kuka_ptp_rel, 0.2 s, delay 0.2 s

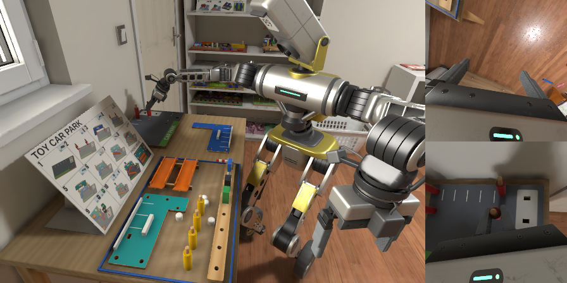R joints 114 130 -108 97 -111 55 11, 224 -710 83, 47 -39 -79, -65 -76 0, 21. L joints 108 46 -96 66 99 -102 69, 531 347 241, 0 0 -100, -75 66 0, 110. Torso joints 286. Base. Camera 901 355 613, -64 -57 -51, -67 74 2

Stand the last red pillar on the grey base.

R: PTP_REL {A1 0.02, A2 0.03, A3 -0.18, A4 -0.07, A5 -0.02, A6 -0.19, A7 -0.03}
R: GRIP(0.0)
